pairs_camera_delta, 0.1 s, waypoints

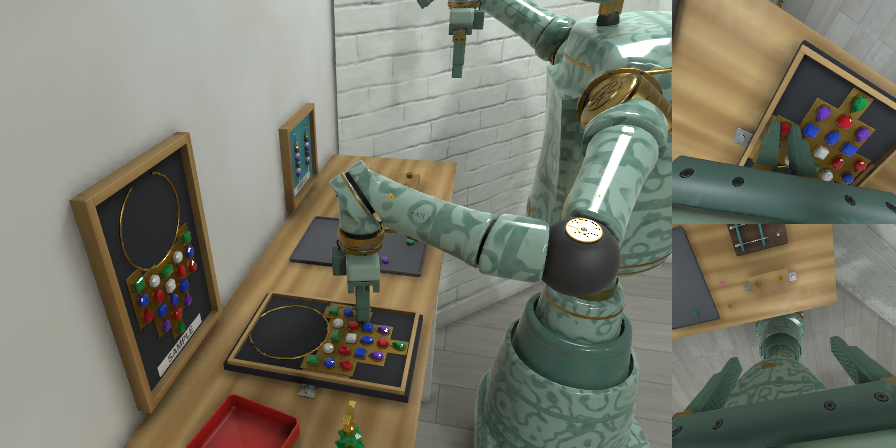R 270 -349 1125, 4 87 49, 25 -48 84, 110. L 43 138 825, 4 88 48, 1 48 -88, 12. Base. Camera 558, -4 -87 -49

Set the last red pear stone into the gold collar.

R: position x=-1 y=+0 z=+0 | L: position x=+0 y=+2 z=+1 rotation rx=+0.0 ry=-0.6 rz=-0.5 grip=+4 | base forward=+0 left=+0 turn_left=+0.0
